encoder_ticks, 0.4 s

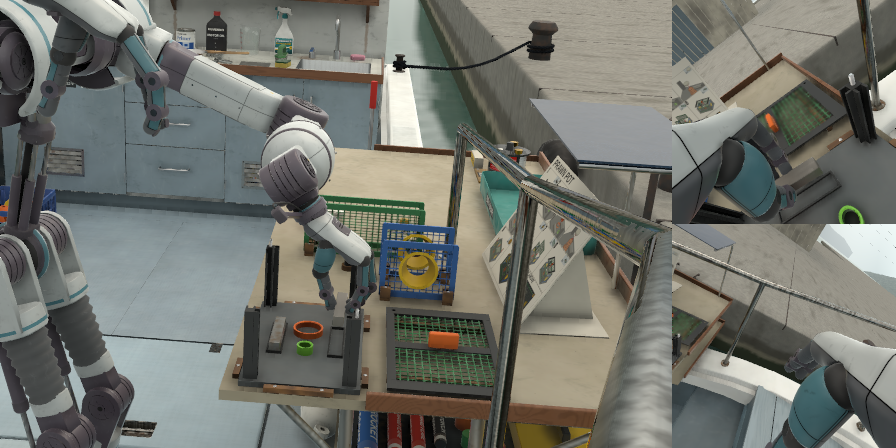R joints 15 86 37 95 87 -94 2, 501 -690 1418, 0 -1 -100, 100 0 0, 119, tips 21 -14 152, 30 130 154, 6 130 155. L joints 79 11 -83 92 33 -92 87, 691 -167 976, -2 0 -100, -99 -15 2, 14, tips 21 -41 152, 29 -75 154, 5 -75 154. Torso joints 550. Base. Camera 1020 -1632 1659, -22 92 -33, 97 25 6
2221,3025,2467,3125,3033,978,2071,119,21,-14,152,30,130,154,6,130,155,2952,2170,1102,3096,2423,1005,3034,14,21,-41,152,29,-75,154,5,-75,154,550,0,0,2048

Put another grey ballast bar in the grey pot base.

2221,3023,2467,3126,3032,978,2070,119,21,-14,152,30,130,154,6,130,155,2926,2156,1081,3065,2394,1021,3060,0,22,-68,142,30,-55,147,6,-65,151,550,0,0,2048
